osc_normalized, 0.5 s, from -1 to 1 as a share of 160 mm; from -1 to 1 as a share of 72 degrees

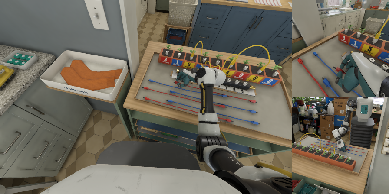R 543 -159 41, -12 54 -83, 99 14 -5, 1, tips 18 35 106, 19 58 108, 7 44 63, -10 43 56, -22 42 51. Base. Head 3 57. Camera 69 0 631, 53 3 -85, 6 -100 0

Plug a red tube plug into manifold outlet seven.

[0.082, 0.010, -0.151, 0.000, 0.000, 0.000, 1.00, 0.000, 0.000, 0.000, 0.000, 0.000, 0.000, 0.000, 0.000, 0.000, 0.000, 0.000, 0.000, 0.000, 0.000, 0.000, 0.000, 0.000, 0.000, 0.000, 0.000]
